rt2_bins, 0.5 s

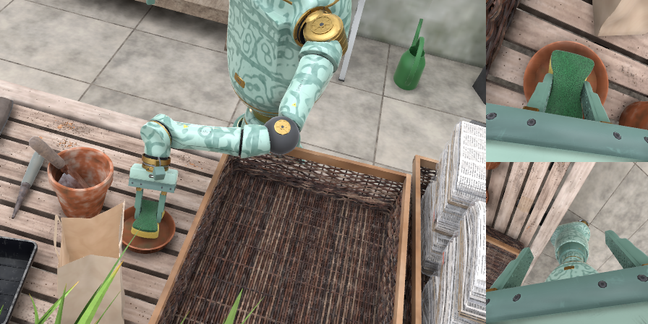R 471 -61 437, 0 0 -100, 0 -100 0, 110. L 623 358 64, 29 40 -87, 81 -58 0, 42. Camera 1096 1272 1217, -46 -58 -67, -85 51 15

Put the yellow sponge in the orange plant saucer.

0 128 128 128 128 128 128 0 131 130 110 128 128 128 162
